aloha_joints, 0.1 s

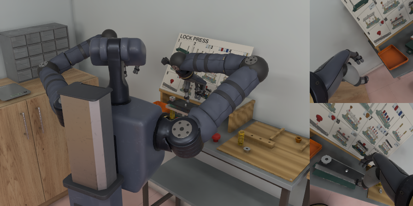R joints 123 28 -102 113 -98 91 -76, 497 -86 961, 0 0 -100, 93 -37 0, 46, tips 15 16 125, 24 78 126, 6 77 126, -10 40 66, -22 39 60. L joints 104 58 -78 97 86 -78 23, 574 274 1001, 0 0 -100, -96 30 0, 50, tips 15 -14 124, 24 -79 125, 6 -79 125, -10 -40 66, -22 -39 59. Torso joints 525. Base. Camera -777 -562 1561, 81 42 -42, 46 -89 -1
[1.815, 1.019, -1.369, 1.700, 1.504, -1.362, 0.407, 0.52, 0.015, -0.014, 0.124, 0.024, -0.079, 0.125, 0.006, -0.079, 0.125, -0.010, -0.040, 0.066, -0.022, -0.039, 0.059, 2.149, 0.489, -1.789, 1.976, -1.704, 1.591, -1.335, 0.48, 0.015, 0.016, 0.125, 0.024, 0.078, 0.126, 0.006, 0.077, 0.126, -0.010, 0.040, 0.066, -0.022, 0.039, 0.060, 0.525, 0.000, 0.000, 0.000]

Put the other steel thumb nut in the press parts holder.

[1.815, 1.020, -1.369, 1.700, 1.506, -1.361, 0.407, 0.52, 0.015, -0.014, 0.124, 0.024, -0.078, 0.125, 0.006, -0.080, 0.125, -0.010, -0.040, 0.066, -0.022, -0.038, 0.060, 2.118, 0.341, -1.768, 1.851, -1.712, 1.579, -1.336, 0.48, 0.015, 0.016, 0.125, 0.024, 0.078, 0.126, 0.006, 0.078, 0.126, -0.010, 0.040, 0.066, -0.021, 0.039, 0.060, 0.525, 0.000, 0.000, 0.000]
